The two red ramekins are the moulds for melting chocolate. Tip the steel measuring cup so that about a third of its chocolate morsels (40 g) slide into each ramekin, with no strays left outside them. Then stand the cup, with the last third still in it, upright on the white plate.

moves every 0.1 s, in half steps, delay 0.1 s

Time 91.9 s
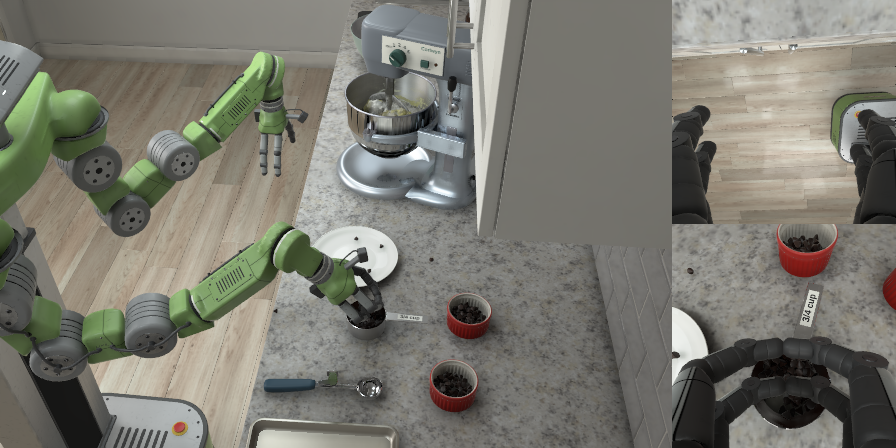C541 R512773494566575511516500401000t519494631i518506631m482508630r482494630e403762474 L455779637503600501478502402126t518574647i518426647m482426647r482574647e398744591

R499504496t500501499
Ri500498498
hold
hold
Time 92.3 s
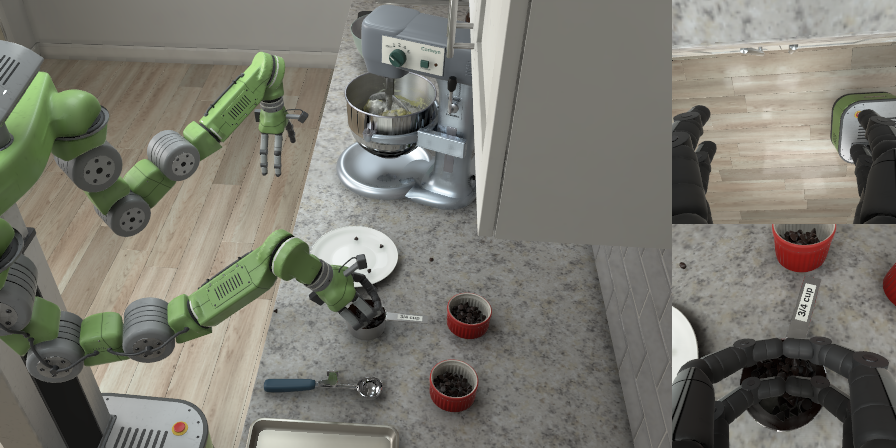C541 R512774493566574511516500401000t519493631i518506631m482508630r482494630e402762473 L455779637503600501478502402126t518574647i518426647m482426647r482574647e398744591

hold
R498500500
R500500500
hold
R498498500
hold
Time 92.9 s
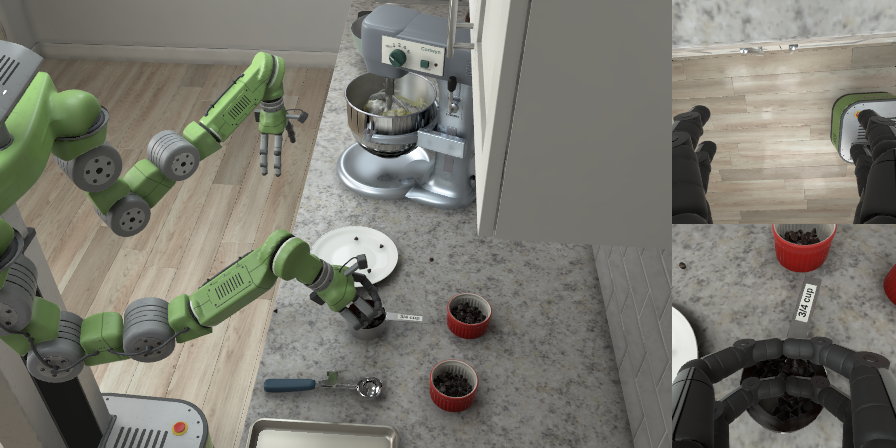C541 R512774493566574511516500401000t519493631i518506631m482508630r482494630e403762473 L455779637503600501478502402126t518574647i518426647m482426647r482574647e398744591

hold
Rt500500499i500499499m500500499r500500499
Rt500495500i500505500m500504500r500495500
Rt500490500i500511500m500508500r500490500
Rt500489500i500512500m500509501r500489501
Rt500493500i500508500
hold
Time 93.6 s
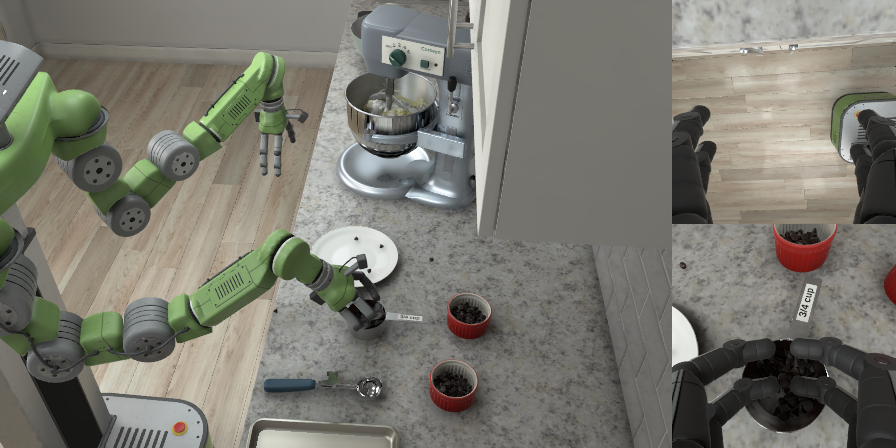C541 R512774493566574511516500401018t519483631i518517631m482516631r482484631e403762473 L455779637503600501478502402126t518574647i518426647m482426647r482574647e398744591

hold
Rt500501500i500499500
Ri500499500
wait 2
R499484510500504502500
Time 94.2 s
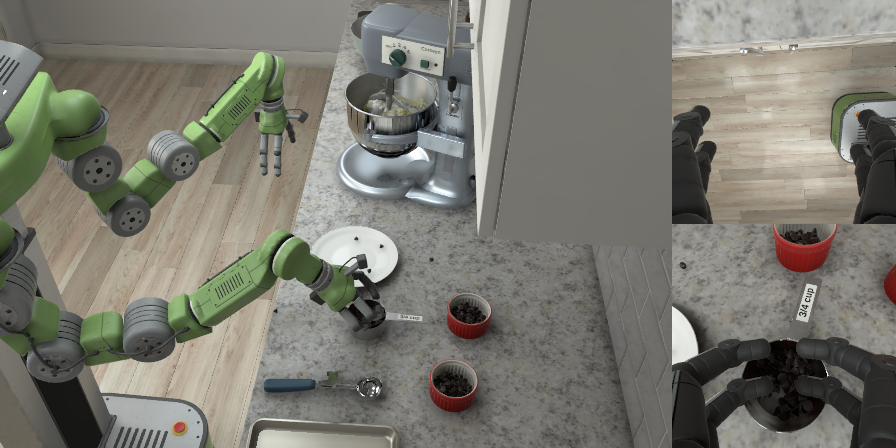C541 R512774493566574511516500401019t519482631i518518631m482518631r482482631e403762473 L455779637503600501478502402126t518574647i518426647m482426647r482574647e398744591

R501472524499510506500
R504470545501518508500
R505482561502524512500
R506494574502528514500
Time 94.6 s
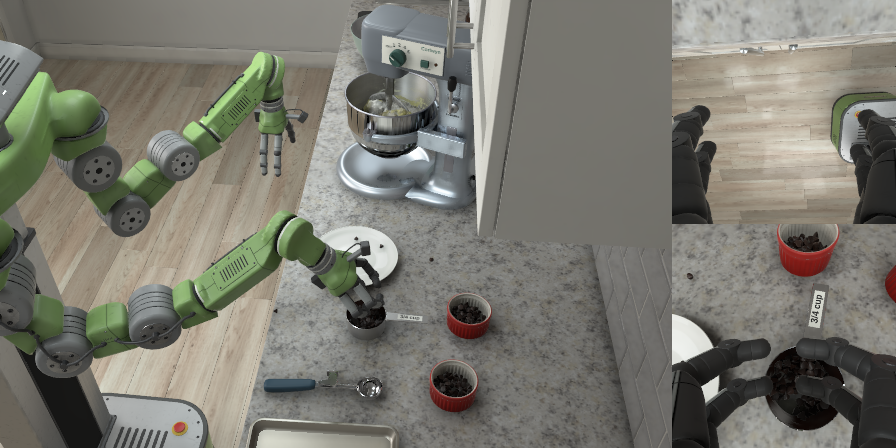C541 R513770501562578504505501400019t519482631i518518631m482518631r482482631e407755480 L455779637503600501478502402126t518574647i518426647m482426647r482574647e398744591

R507500576502530516500
R507506578500530516500
R507508576500528514500e540442562 Le502498500
R506514572502526512500
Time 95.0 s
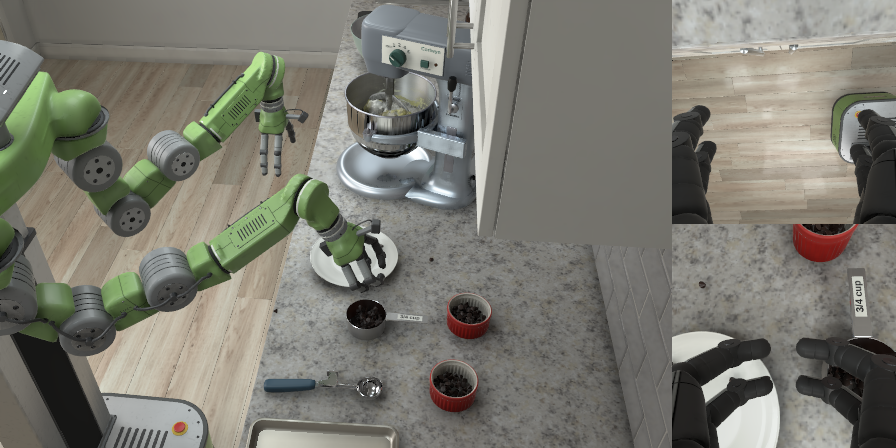C541 R515771517552585492484500401019t519482631i518518631m482518631r482482631e414741492 L455779637503600501478502402126t518574647i518426647m482426647r482574647e397744591

R506514559503524510500
R504510545501518508500
R500508530501512506500 L496498497
R496504516
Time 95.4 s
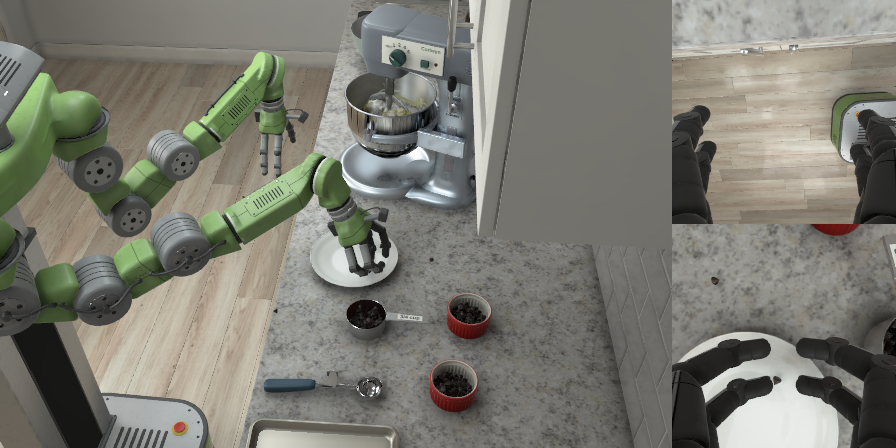C541 R516775527545588485470499405019t519482631i518518631m482518631r482482631e419729501 L455779637503600501478502402126t518574647i518426647m482426647r482574647e397744591

hold
R496498497
hold
hold
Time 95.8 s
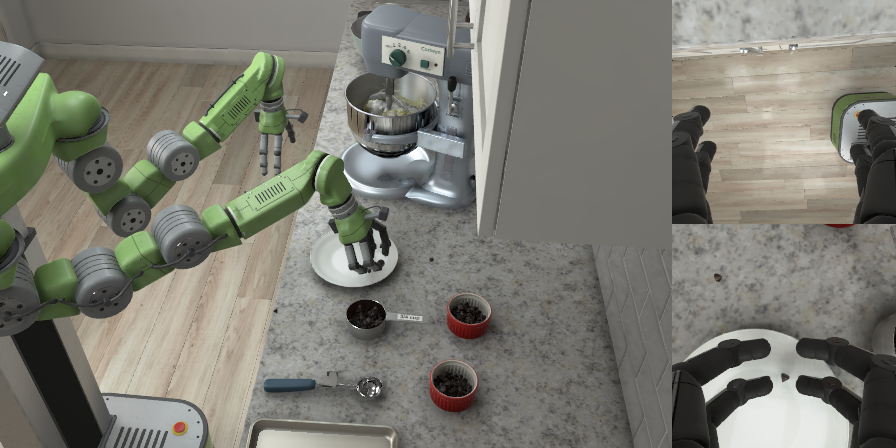C541 R516775528544588486470500405019t519482631i518518631m482518631r482482631e420728501 L455779637503600501478502402126t518574647i518426647m482426647r482574647e397744591

hold
hold
hold
R495498495
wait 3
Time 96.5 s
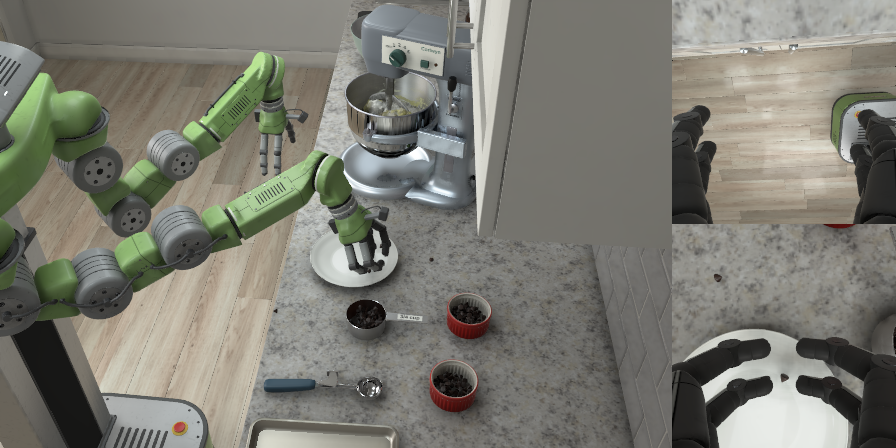C541 R516775528544588486470500405019t519482631i518518631m482518631r482482631e419728501 L455779637503600501478502402126t518574647i518426647m482426647r482574647e397744591

R494516497
R494534497
R496540497
R498526498
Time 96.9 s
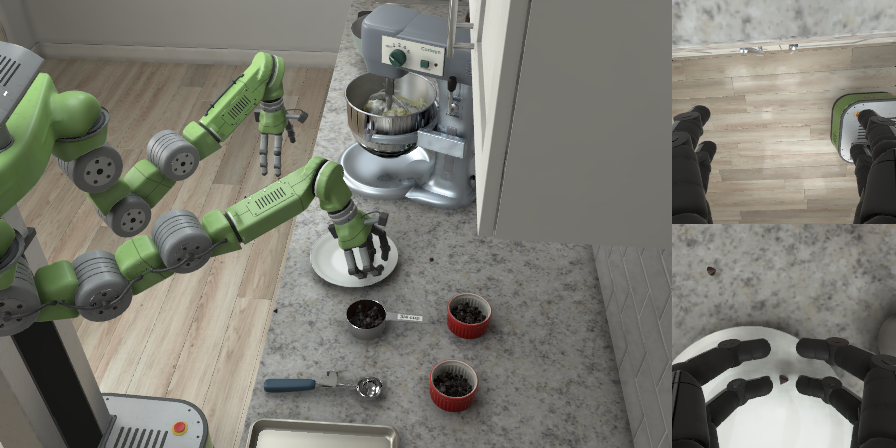C541 R516780528544588486470500405019t519482631i518518631m482518631r482482631e419731501 L455779637503600501478502402126t518574647i518426647m482426647r482574647e397744591

R496518497
R494510497
hold
hold
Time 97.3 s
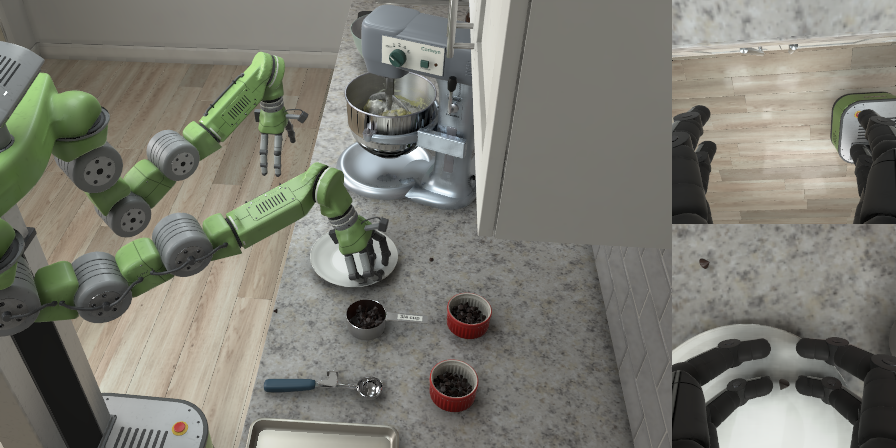C541 R515782528545588486470500405019t519482631i518518631m482517631r482482631e419733501 L455779637503600501478502402126t518574647i518426647m482426647r482574647e397744591

Rm500501500
hold
Rt500503500i500497500m500498500r500503500
Rt500505500i500495500m500496500r500505500
Ri500495500r500505500
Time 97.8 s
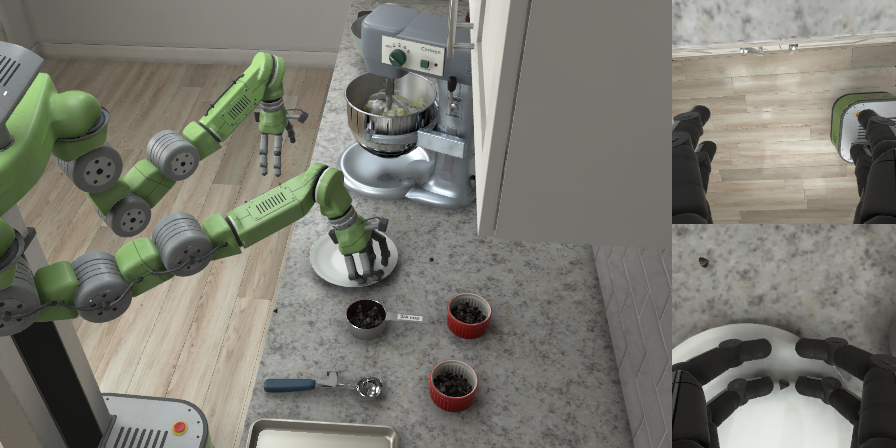C541 R515782528544588485470499405014t519485631i518515631m482515630r482484631e419733501 L455779637503600501478502402126t518574647i518426647m482426647r482574647e397744591

Rt500504500i500495500m500496501r500505500
Rt500503500i500495500m500496501r500505500
Rt500503500i500495500m500496501r500505500
Rt500504500i500495500m500495500r500506500
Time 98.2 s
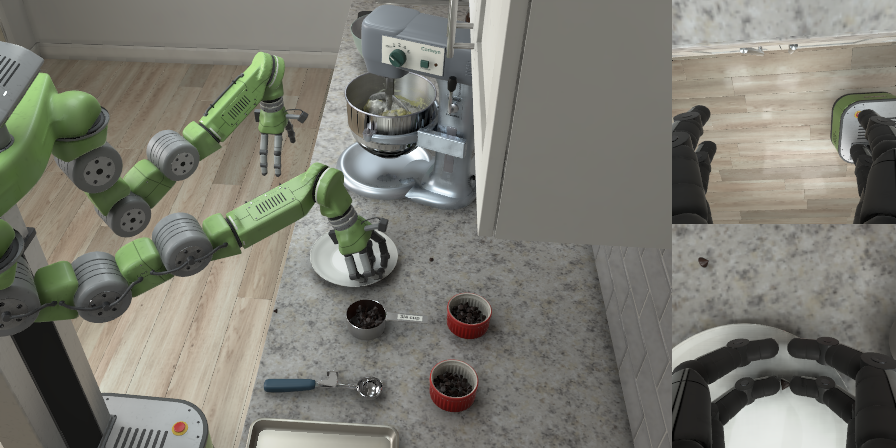C541 R515782528544588485470499405004t519489631i518509631m482512631r482489632e419733501 L455779637503600501478502402126t518574647i518426647m482426647r482574647e397744591

Rt500504500i500495500m500495500r500506499
Rt500504500i500495500m500494499r500507499
Rt500504500i500495500m500498499r500502499
Rt500505499i500494499r500502498
